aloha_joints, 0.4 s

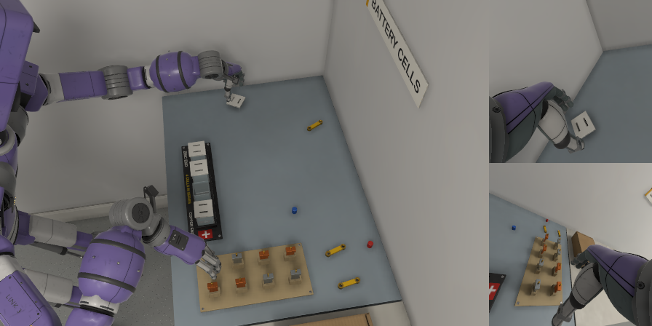R joints 96 59 -68 130 -136 99 -93, 478 -221 178, 0 0 -100, 91 -42 0, 96, tips 15 -12 123, 21 106 124, 4 106 125, -13 107 122. L joints 78 32 -28 62 10 -83 62, 652 415 75, 0 -1 -100, -54 -84 1, 66, tips 15 -6 125, 24 -87 126, 6 -87 125, -10 -40 66. Torso joints 395. Base. Camera 573 -674 1179, 5 58 -82, 99 -14 -4
[1.368, 0.562, -0.497, 1.079, 0.179, -1.451, 1.089, 0.69, 0.015, -0.006, 0.125, 0.024, -0.087, 0.126, 0.006, -0.087, 0.125, -0.010, -0.040, 0.066, 1.669, 1.029, -1.189, 2.276, -2.366, 1.727, -1.616, 1.00, 0.015, -0.012, 0.123, 0.021, 0.106, 0.124, 0.004, 0.106, 0.125, -0.013, 0.107, 0.122, 0.395, 0.000, 0.000, 0.000]

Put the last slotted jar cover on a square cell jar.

[1.372, 0.517, -0.508, 0.924, 0.132, -1.333, 1.125, 0.69, 0.015, -0.006, 0.124, 0.024, -0.088, 0.126, 0.006, -0.087, 0.125, -0.010, -0.041, 0.066, 1.669, 1.029, -1.189, 2.276, -2.365, 1.727, -1.616, 1.00, 0.015, -0.012, 0.123, 0.021, 0.106, 0.124, 0.004, 0.106, 0.125, -0.013, 0.107, 0.122, 0.395, 0.000, 0.000, 0.000]
